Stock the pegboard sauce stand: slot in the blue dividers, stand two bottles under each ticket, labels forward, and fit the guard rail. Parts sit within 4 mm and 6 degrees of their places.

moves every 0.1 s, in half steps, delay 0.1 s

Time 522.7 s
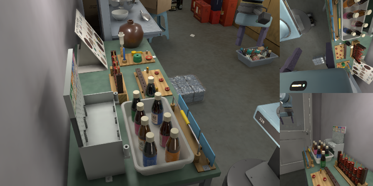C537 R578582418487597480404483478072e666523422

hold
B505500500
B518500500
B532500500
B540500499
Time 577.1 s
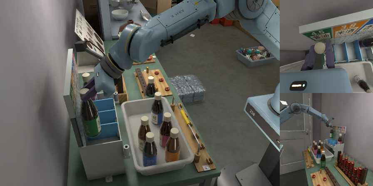C537 R457596375425564486481499598027e570546413

R496556500500502500500
R498562499
R500554500
R500540500498500499500
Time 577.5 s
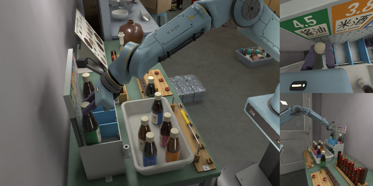C537 R456609374425564487482499598027e567550410

R502520501
R502510501
hold
hold
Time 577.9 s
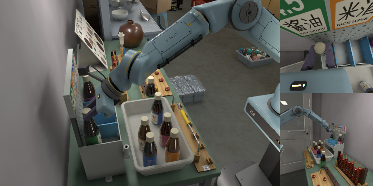C537 R456613375425564487482500598027e566551409

hold
R501502498500500500515
hold
hold
hold
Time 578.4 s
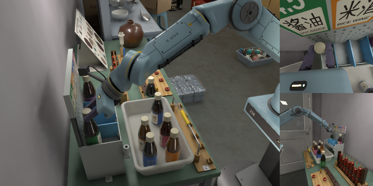C537 R456613374424564487482500598036e567551408

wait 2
R502498501
R503496502
R509488505
R518476508
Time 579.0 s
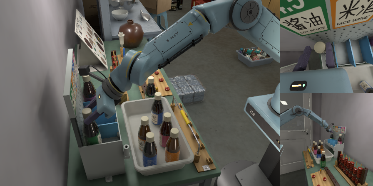C537 R456613375425564487482500598042e567551409

R533468510500498500500
R550464513500492500500
R565466515500486500500
R579474519500478500500
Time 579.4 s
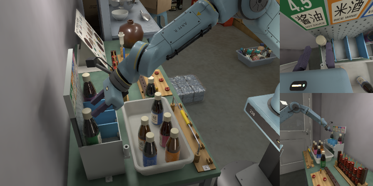C537 R463606377425564485480500598042e573543412

R585490518500472500500
R587506519500468500500
R584524515501464498500
R578542514501462498500
